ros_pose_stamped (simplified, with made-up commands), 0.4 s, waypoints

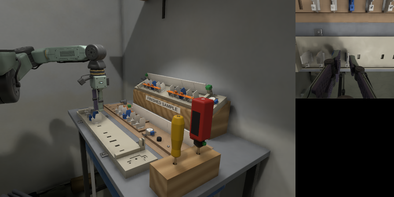R 575 65 88, 0 0 -100, -8 -100 0, 20. Base. Camera 276 -690 339, 59 76 -26, 79 -61 1
pose: {position: {x: 0.5747, y: 0.0648, z: 0.0880}, orientation: {x: 0.999, y: -0.039, z: 0.000, w: 0.002}}
gripper: {position: 0.0199}
base: {forward: 0.0000, left: 0.0000, turn_left: 0.000}

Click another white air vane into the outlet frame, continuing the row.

pose: {position: {x: 0.7173, y: 0.1264, z: 0.0875}, orientation: {x: 0.999, y: -0.038, z: -0.001, w: 0.002}}
gripper: {position: 0.0200}
base: {forward: -0.0001, left: -0.0001, turn_left: 0.000}
